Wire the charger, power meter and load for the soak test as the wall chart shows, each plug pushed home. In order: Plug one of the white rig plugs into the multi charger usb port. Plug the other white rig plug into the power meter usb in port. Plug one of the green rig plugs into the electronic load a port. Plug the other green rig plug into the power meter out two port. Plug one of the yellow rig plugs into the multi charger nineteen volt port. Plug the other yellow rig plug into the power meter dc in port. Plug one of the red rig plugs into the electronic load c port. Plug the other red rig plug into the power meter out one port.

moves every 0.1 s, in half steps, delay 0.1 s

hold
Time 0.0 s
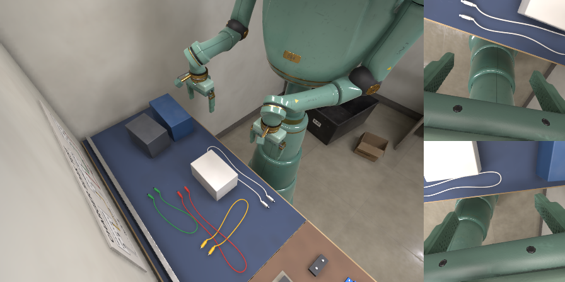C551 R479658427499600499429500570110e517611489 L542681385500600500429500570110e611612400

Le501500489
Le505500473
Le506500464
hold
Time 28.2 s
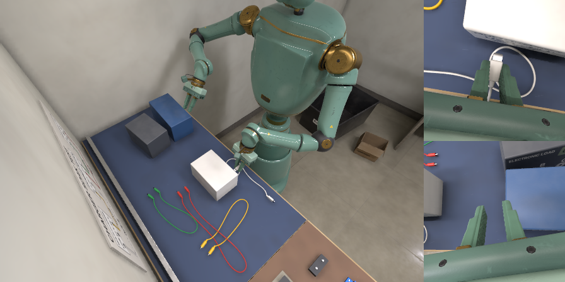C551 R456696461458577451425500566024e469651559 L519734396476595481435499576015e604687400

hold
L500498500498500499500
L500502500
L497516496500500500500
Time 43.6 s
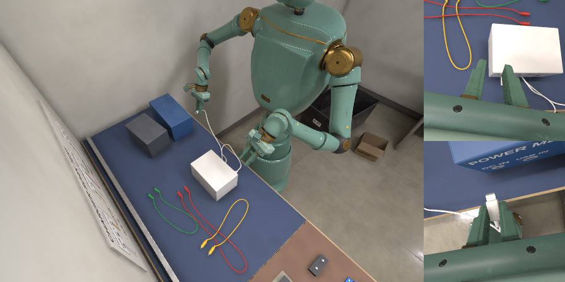C551 R467723485483594471439513578015e482664572 L522696381444577469451500587024e618685396

R457560533512500511500
R475554509506500506500
R488532498 L500498500
R496510498
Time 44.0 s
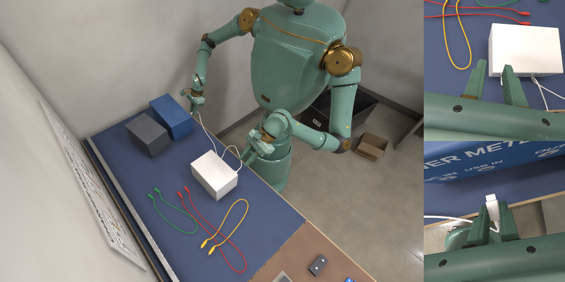C551 R457736493476595481439500579015e484666573 L522696381444577469451500587024e618685396

hold
hold
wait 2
R501500498
R499498497
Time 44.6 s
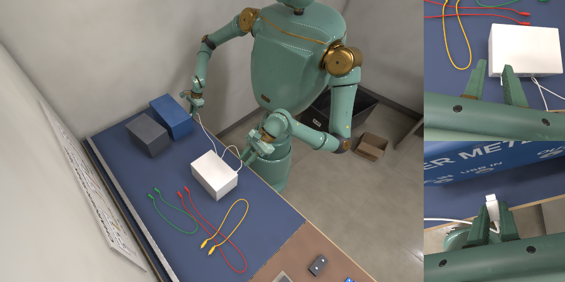C551 R457737493475595481439500579015e484667572 L522696381444577469451500587024e618684396

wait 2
R502500501
hold
R497500496
R489498492
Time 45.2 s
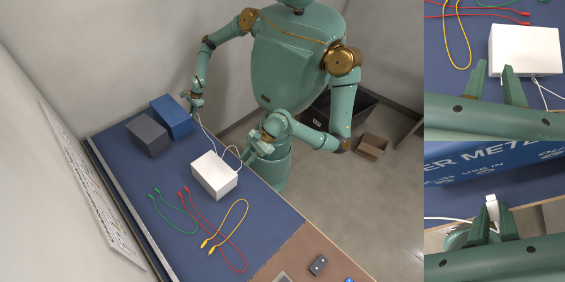C551 R457737493475595481439500579015e484667572 L522696381444577469451500587024e618685396

R482498488 L500500500
R480498487
R485498490
R494498494
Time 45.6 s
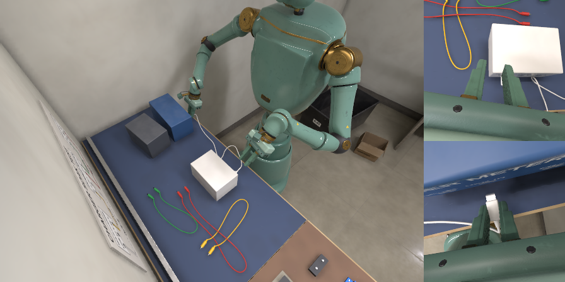C551 R453737490475595482439500579015e483668569 L522696381444577469451500587024e618685396

R498500499499500502500
hold
hold
R500498500501500498500
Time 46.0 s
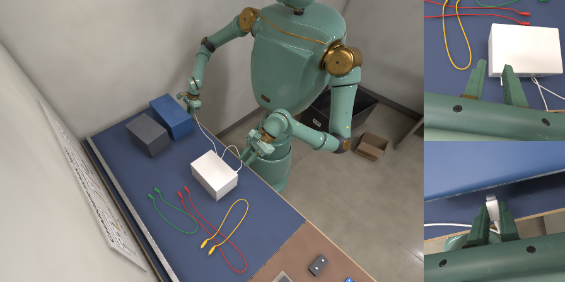C551 R452737489475595481439500579015e483668569 L522696381444577469451500587024e618685396

R498498499502500496500
R495498497503500495500
R494500494
R492500493
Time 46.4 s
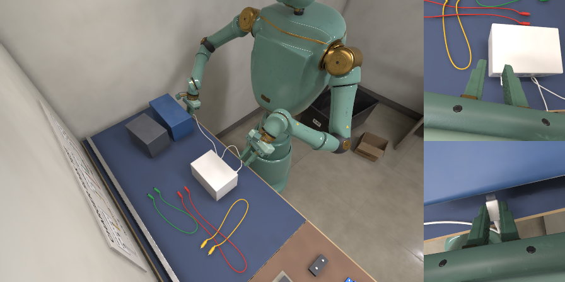C551 R452737489477596482439500579015e483668568 L522696381444577469451500587024e618685396

R494500494
R492498493
R490498493
R489500492
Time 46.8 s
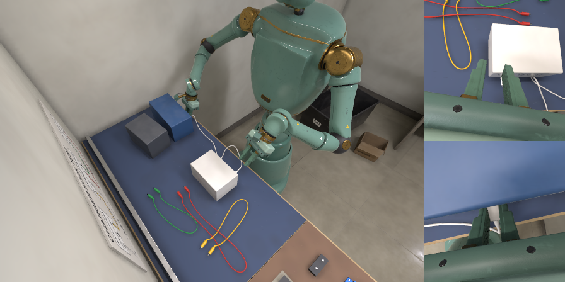C551 R450737488478596483439500579015e482669566 L522696381444577469451500587024e618685396

R489500492
R488500493
hold
R493498496
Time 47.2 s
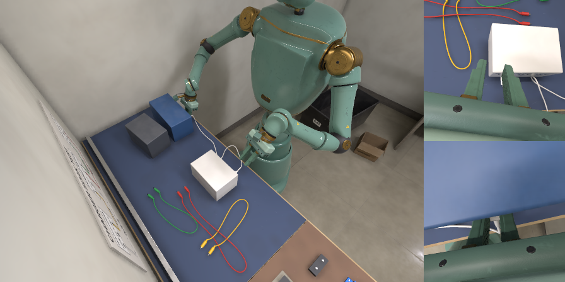C551 R449737487478596483439500579015e482669565 L522696381444577469451500587024e618685396

hold
hold
R493500496
R491500495
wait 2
R496498498
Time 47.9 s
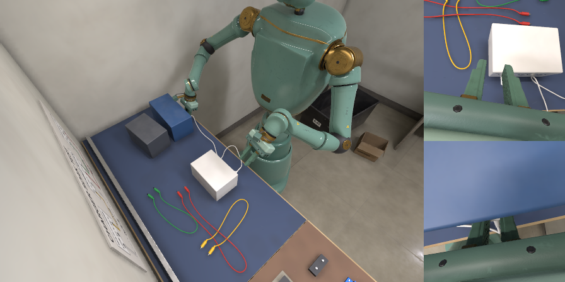C551 R449737487478596483439500579015e482669564 L522696381444577469451500587024e618685396

R501498503
R503498504
hold
hold
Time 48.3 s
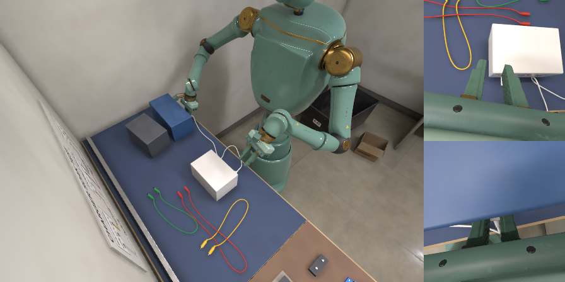C551 R449737487477596482439500579015e482669565 L522696380444577469451500587024e618685396

hold
hold
R503498504500500500515
hold
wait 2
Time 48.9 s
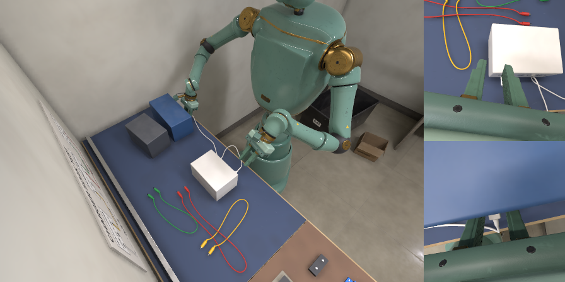C551 R450737488477596482439500579030e482669566 L522696381444577469451500587024e618685396

hold
hold
R501498498e509512496
Re523528495
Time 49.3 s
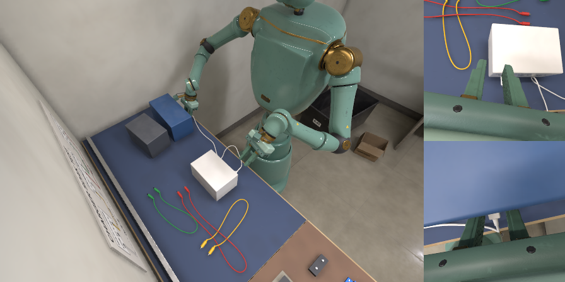C551 R449737488477596482439500579030e482669566 L522696381444577469451500587024e618685396

Re532540495
Re538544493
Re541544488
Re543542484
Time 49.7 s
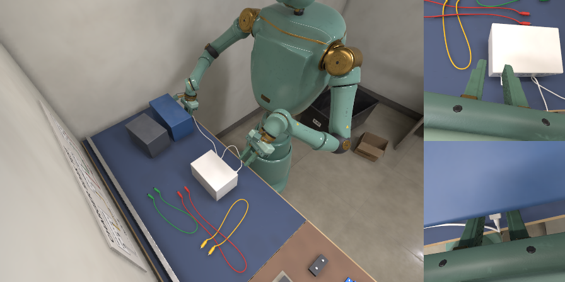C551 R450737487478596482439501579030e488676565 L522696381444577469451500587024e618685396

R501500503502500501500
hold
hold
R500500500500500500520
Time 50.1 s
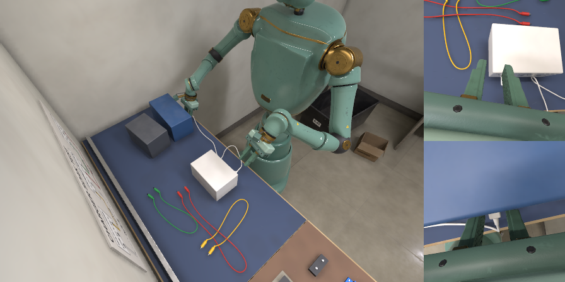C551 R450737488478596483439500579030e493681563 L522696381444577469451500587024e618684396

hold
hold
hold
R500496500
R500478500
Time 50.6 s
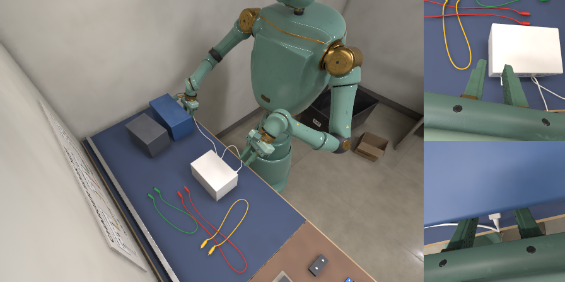C551 R450737488478596483439500579050e493681563 L522696381444577469451500587024e618684396

R502456501e495494504
R509434505
R515418510
R510404507
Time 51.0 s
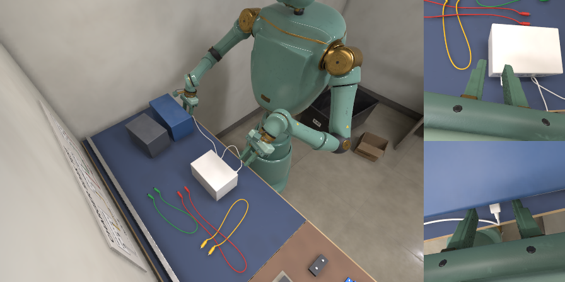C551 R450731488477596483439500579050e492679564 L522696381444577469451500587024e618684396

R503400504
R500414500
R500432500
R500462500
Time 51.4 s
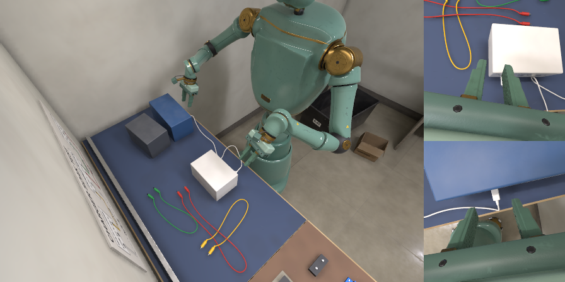C551 R452711489477596482439500579050e486672567 L522696381444577469451500587024e618684396

R500486500
hold
hold
B501501501
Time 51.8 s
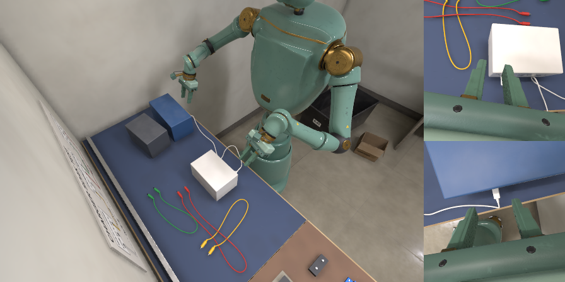C551 R452704489477596483439500579050e484670567 L522696381444577469451500587024e618684396

B503502504
B507505510
B511508516
B515511521
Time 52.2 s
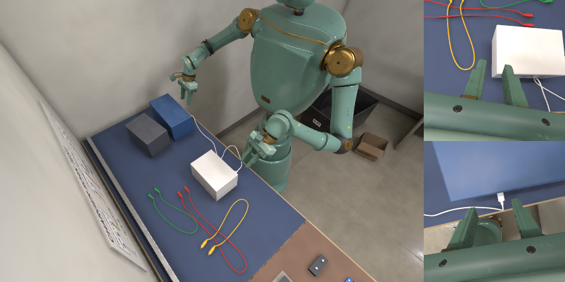C551 R451704486478596482438500578050e482670563 L523696378444577468450500587024e619684395

B518514526
B521517531
B524519535
B526521538
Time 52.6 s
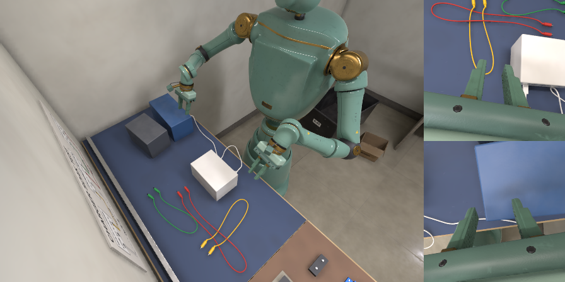C551 R450704464479596480431500573050e475670546 L531696363447577463443500582024e624684388

B528523541
B529524543
B531525545
B531525545
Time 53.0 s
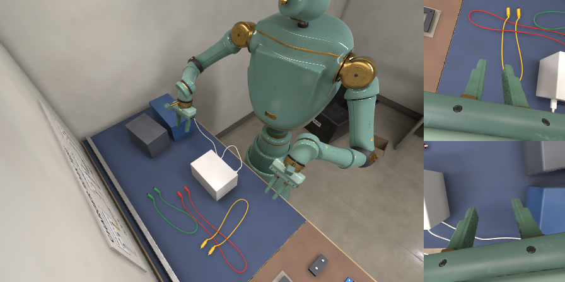C551 R453704432482596478423500564050e468670518 L545696342452577457433500574024e634684379

B531525546
R502498501 B531525546
B530525544
B528523541
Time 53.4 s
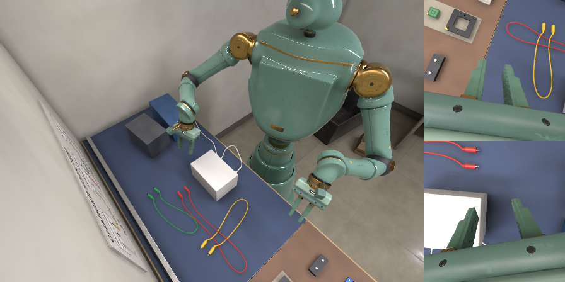C551 R460704398485596476415500553050e463670486 L563696321458577451424499565024e647684370

B526521539
B524519535
B522517531
B518515526
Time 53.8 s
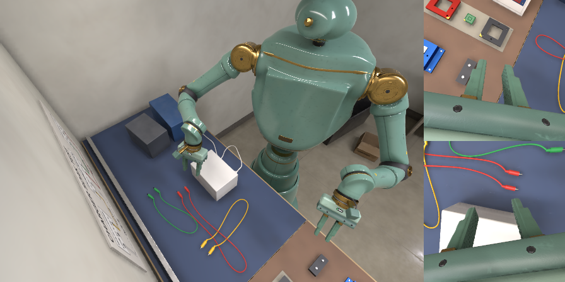C551 R469704371488596475410500543050e462670457 L581696306464577447417499556024e658684364

B515512522
B511509517
B508506511
hold
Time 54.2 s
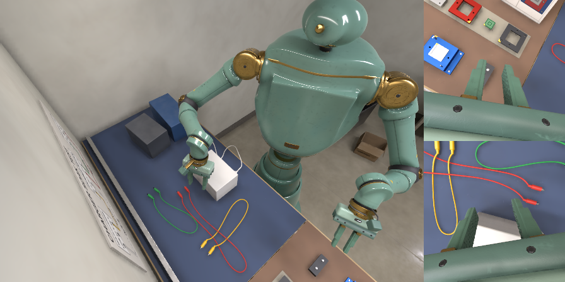C551 R475704357489596474407500538050e463670441 L591696299467577445414499551024e665684361

hold
hold
hold
hold
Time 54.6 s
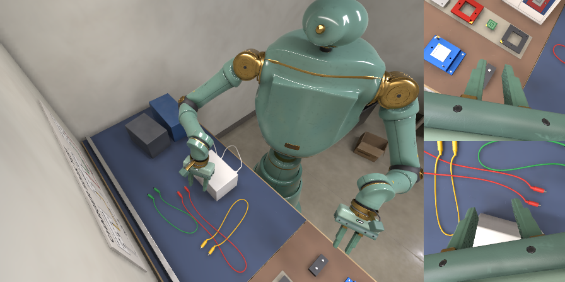C551 R476704356489596474407500537050e464670439 L591696298467577445414500550024e666684360

R481500519503502499500
R458498543503506499500
R433498568504510497500
R421498582506512497500e475444584
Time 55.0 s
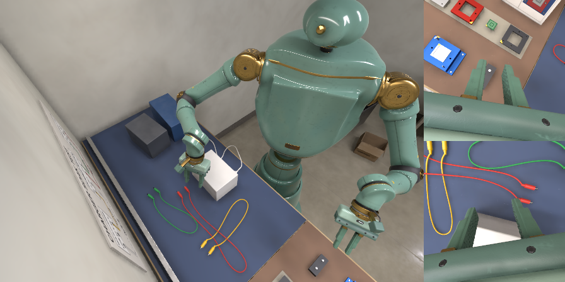C551 R470704362489596475408500540050e462667444 L591696298467577445414499551024e666684360

R413500589508512498500e479436589
R408500593508514498500e483426586
R410498594506514497500e493432580
R412496595507514495500e511464572
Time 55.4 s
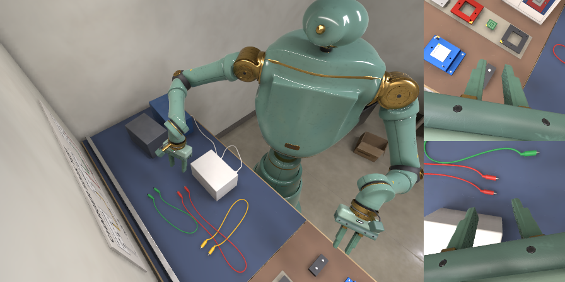C551 R451704381490598481413500549050e457653462 L591696298467577445414499551024e666684360

R418498601509514496500e530502566
R426500608509514496500e540524560
R436502618509514496500
R443502622509514496500
